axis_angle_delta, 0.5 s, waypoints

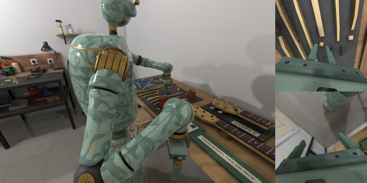R 242 -361 86, -1 1 -100, 18 98 1, 110. L 416 288 43, 0 0 -100, 11 99 0, 25. Base. Camera 101 -662 511, 7 90 -42, 99 -10 -4

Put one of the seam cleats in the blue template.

right position: 0.0 0.0 0.0
left position: 0.0 0.2 -2.6; rotation: -0.04 -0.13 -0.99 1.1
base: 0.0 0.0 0.0
